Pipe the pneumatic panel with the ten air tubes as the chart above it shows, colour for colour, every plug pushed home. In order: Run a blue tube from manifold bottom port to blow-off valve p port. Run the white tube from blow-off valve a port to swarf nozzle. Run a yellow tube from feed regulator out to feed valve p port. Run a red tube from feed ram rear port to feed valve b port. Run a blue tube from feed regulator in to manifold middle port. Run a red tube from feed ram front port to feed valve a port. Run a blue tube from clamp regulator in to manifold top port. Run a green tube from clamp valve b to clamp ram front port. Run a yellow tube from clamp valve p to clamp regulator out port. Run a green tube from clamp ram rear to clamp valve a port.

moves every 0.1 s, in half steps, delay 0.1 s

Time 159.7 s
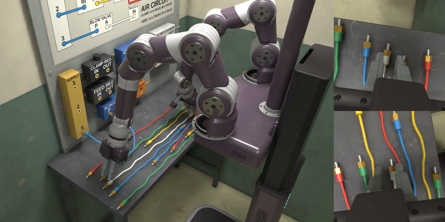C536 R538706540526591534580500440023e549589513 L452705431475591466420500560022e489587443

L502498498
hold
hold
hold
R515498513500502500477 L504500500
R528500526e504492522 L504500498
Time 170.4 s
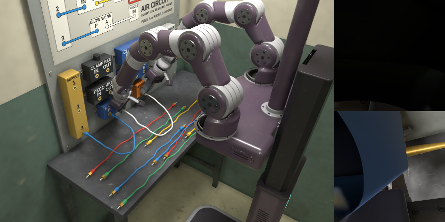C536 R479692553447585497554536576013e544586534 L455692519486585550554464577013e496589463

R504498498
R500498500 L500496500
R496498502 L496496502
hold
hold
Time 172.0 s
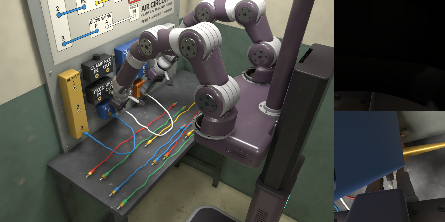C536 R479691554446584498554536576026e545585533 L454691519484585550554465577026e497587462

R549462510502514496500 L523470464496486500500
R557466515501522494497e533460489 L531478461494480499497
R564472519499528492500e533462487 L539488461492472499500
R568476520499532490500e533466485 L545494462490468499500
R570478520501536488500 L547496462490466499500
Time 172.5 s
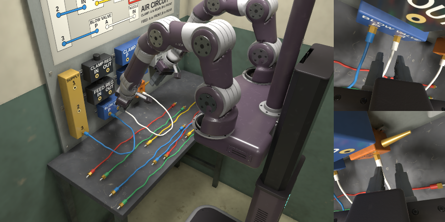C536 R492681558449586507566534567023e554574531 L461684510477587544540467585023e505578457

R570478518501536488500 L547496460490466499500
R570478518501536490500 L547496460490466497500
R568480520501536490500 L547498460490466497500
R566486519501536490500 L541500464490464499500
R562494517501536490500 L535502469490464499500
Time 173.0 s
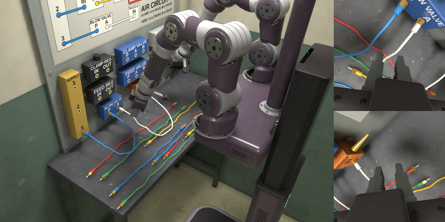C536 R510675564462590522587527541023e562565527 L473683499467590528511475596023e516573455

R557506513501536488500 L528508474490466499500e508492525
R551516510501536488500 L520512478490466499500e499496534
R547526508503536490500 L513514485490466499500
R545528508503536490500 L513516487490466499500
R545526506501536490500 L513514487490466499500
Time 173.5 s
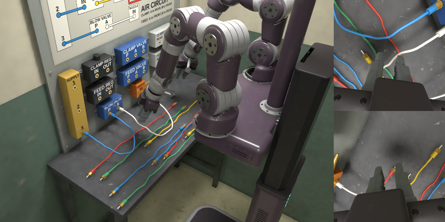C536 R526679568482592534598517507023e564566526 L480686493462592505475484596023e519572463

R547528506501536490500 L511514485492466499500
R545528506501534490500 L511514485492466499500
R545528504501534490500 L511514485490466499500
R545526504503534492500 L513514487490466499500
R545528504503534492500 L513514487492466499500
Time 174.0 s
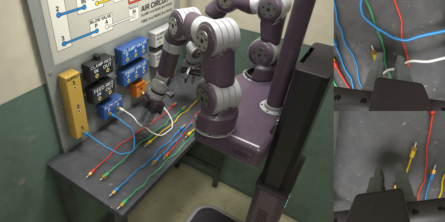C536 R536686570500593537597509478023e562571528 L482690490465593487448492585023e518575469

R543526504501536490500 L513514487492466499500
R543528504501534490500 L513516489492468499500
R536532503501530492500 L511522489492472501500
R532538501501524494500e486536521 L509530489494476501500
R522542500502516496500e484538519 L507538491496484498500e495522510
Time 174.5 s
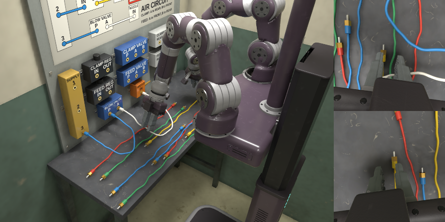C536 R548695572520591535586501448023e559579531 L486695487472591470425499566023e516581476

R512544499502510498500 L506542496498490500500
R504536500 L502536498
R502524498 L500524498
R502510498 L502510498
R502502496 L502502498
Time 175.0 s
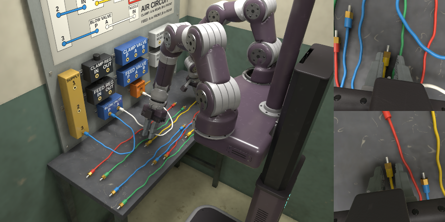C536 R551705573525591534581500441023e556588535 L487705487475590465419500559023e515590479

hold
hold
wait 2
R500498498
L500500496
R500498498
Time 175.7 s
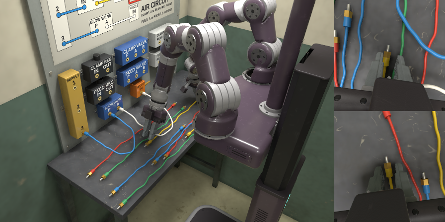C536 R551706572525591534581500441023e556589535 L487705486475590465419500559023e515591479

hold
hold
R498508498 L504508498500498500500
R494518499 L508520495
R494524501 L506526496502498498500
R496526500500500500500 L504526498
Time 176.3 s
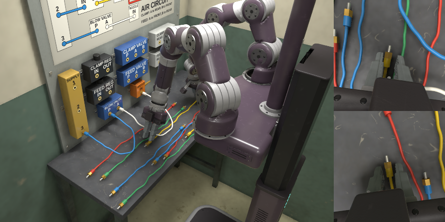C536 R550709572525591534581500441023e555592535 L487708486476590465418500558023e514594480

R500522498 L502522498
R502516498 L502516498
L502508498
hold
hold
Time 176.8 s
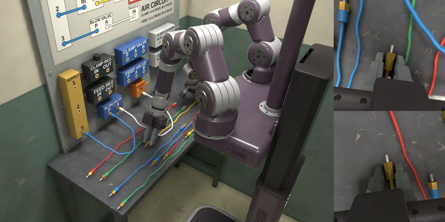C536 R550713573525591534581500441023e554596536 L488713486476591465418501558023e514597481

R500498498500500500477 L500498498500500500477
hold
hold
hold
hold
hold
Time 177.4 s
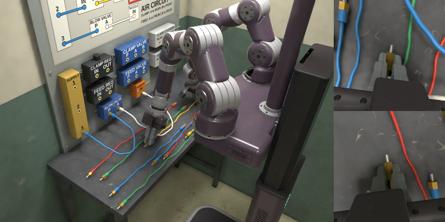C536 R549713573525591534581500441013e554596536 L487713486476591465418501558013e514597481

R502490496 L504490498
R505478494 L508478495
R513462489500498500500 L513462491
R521448482500496502500 L521448486502504502500
R532438469500490504500 L534438479502510502500
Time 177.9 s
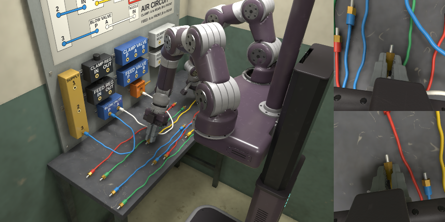C536 R551707571524591534581500442013e556592535 L489707485476591466419500558013e515593480

R539432461498484504500 L544434474502516500500
R540432454499478506500 L548434474504522500500
R532438455499474508500 L544436478506526499500
R507446463497470510500 L521444488506530499500
R478452476497468510500 L492452499506532499500
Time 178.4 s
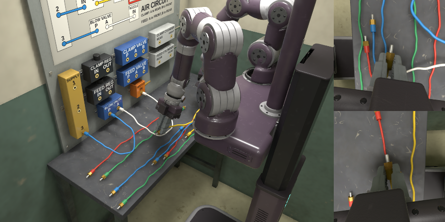C536 R559690561510592537591507459013e572574523 L501690480469592477432495573013e526574469

R449458490497468510500 L463460511508534499500e491462467
R428462500497466512500e496480500 L444466521510534501500e482470471
R420464503497464514500e490474503 L436468524510534501500e489486483
R420464501497464514500 L436466524508536501500
R420462501497464514500 L436462524510536501500
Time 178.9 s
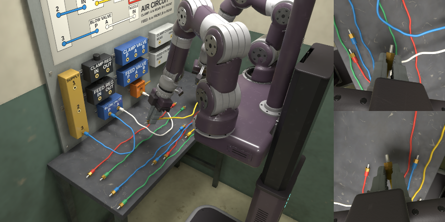C536 R541678559486593534598518492013e574563519 L487679484464593497462489592013e523563459

R420462501499464514500 L438464523510536503500
R422460501499464514500 L438464523510536503500
R422460501497464514500 L438464525510536501500
R422462499497464516500 L440466523510534501500
R421466495497464516500 L444466521510534503500
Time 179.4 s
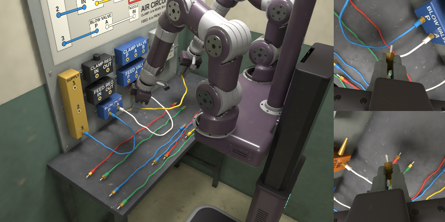C536 R522669559467591525593529521013e571559521 L471670490465592516491480598013e516559454

R426470484497464514500 L449468516510536503500
R430472476499464514500 L455470510510536501500
R433476466499464516500e494514497 L458470506510534501500e474486496
R435480461497464516500e494518497 L462472503510534501500
R436480459497464514500e488518499 L464474501510536501500
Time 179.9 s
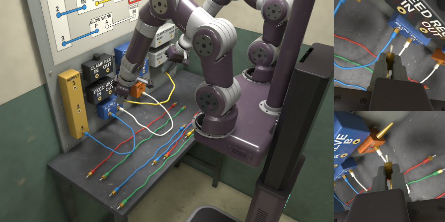C536 R500662553448585508575542552013e567559522 L457662494473589536527471592013e504553450

R436480459497464514500 L464474503510536501500
R441482463497466514500 L468476503508532501500
R449484468499470512500 L470478503508528501500
R464488475499478510500 L480484500506520501500
R477490484499486506500 L490488499504514502500
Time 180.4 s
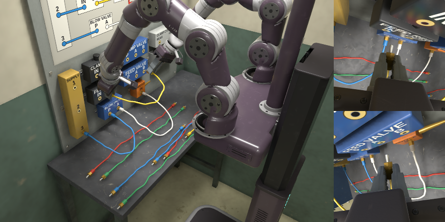C536 R486659543439579490553549569013e562563523 L448656494485586549551465578013e497553446

R491494491498492504500 L496492500
hold
R502498500
hold
L502498498
hold
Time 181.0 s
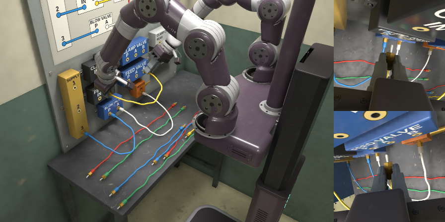C536 R484658542438578488550551571013e561563524 L448656494486586550554465577013e496553446

hold
L504498498
hold
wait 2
R497504490 L509504509
R488510479 L518510519
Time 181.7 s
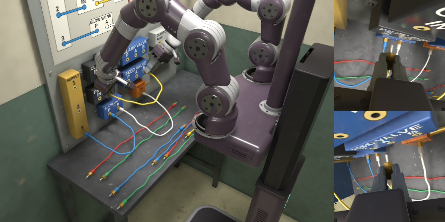C536 R484658542438578488550551571013e561563523 L448656494486586550554465577013e496553446

R477514468 L526518528
R473516460500498498500 L531522535
R470518458 L533526539
R471520460 L531524539
R471516468 L523520534
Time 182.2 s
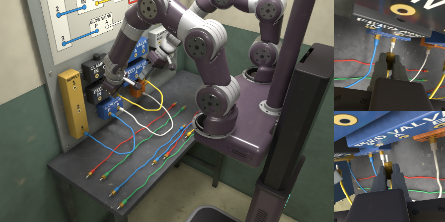C536 R478663534440579487550550571013e556566521 L454661502485586549554465577013e498556451

R476512482498500500500 L510516527502500502500
R484508495 L502510518
R488502503 L495502510
L494498504
hold
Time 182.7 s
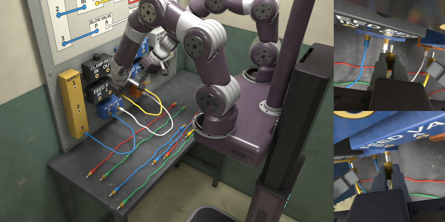C536 R471666530440579486550550571013e550570520 L456666509485585550554464576013e497560456

R502498500
R502498500
hold
R502498502 L500498498
R503498510 L495498492
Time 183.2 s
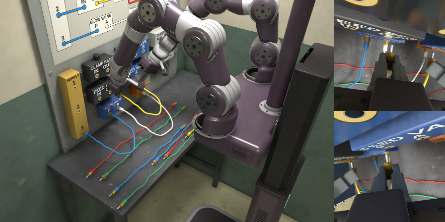C536 R471666530440579487550550571013e550570520 L455665509485585550554464576013e497560456

R501500516 L491500491
R499500512 L492500497
R497500506 L492500503
R494500504 L494500504
R494500504 L494500504
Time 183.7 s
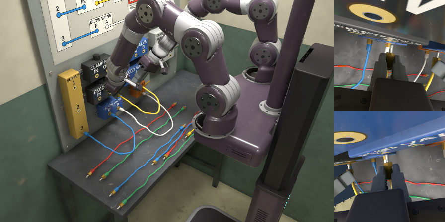C536 R470666533440579486550550570013e549570522 L453666509485585550554464576013e496561456

R492500505 L494500504
R491500507 L493500507
R487498511 L491500509
R485500511 L489498509
hold
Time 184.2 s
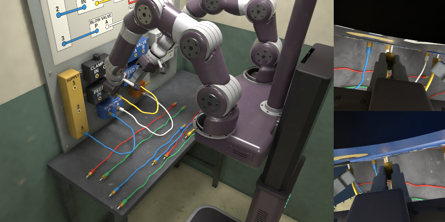C536 R468667534440579486550550571013e547571523 L451666510485585550554464576013e494562457

R495498506
L496498504
hold
R493498509 L496498504
R485498513 L489498509
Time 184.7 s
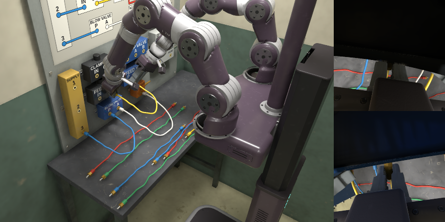C536 R468667534440579486550550571013e547571523 L450666510485585550554464576013e493562457

R479498516502502502500 L483498513
R475498518 L477498518
R474498520 L476498520
R479500516 L477498518
R481498516
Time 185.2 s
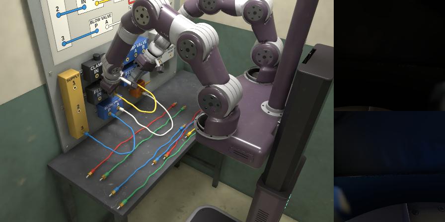C536 R467667535441579485550550571013e544572525 L449666511486586549554465577013e492563459

hold
hold
R493498507e513504491 L495498506e498502500
R502498500 L504498498
R506498498 L508498497
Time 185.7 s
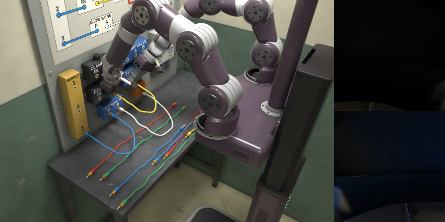C536 R467667535440579486550550571013e545572524 L449666511486585550554464576013e492563459

hold
R502498502 L504498500
R498498504 L500498502
hold
L500498502
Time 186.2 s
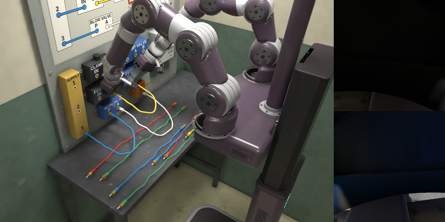C536 R467667535440579486550550571013e546572523 L449666511485585550554465576013e492562458

hold
hold
R498498502500502502513 L500498502500500500513
hold
R500498502500500500500
L502498498
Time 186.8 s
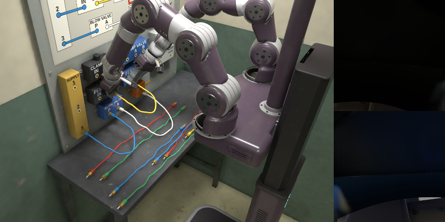C536 R466667536439578486550551570026e547572523 L449666512485585550554465576026e492562458

R504496502 L502494496
R510490503 L503488492
R521482506502502500500e506492501 L504480482500498500500e511488485
R533476507502504500500 L505474469498496500500e514480477
R545484508502510496500 L506476457498490500500
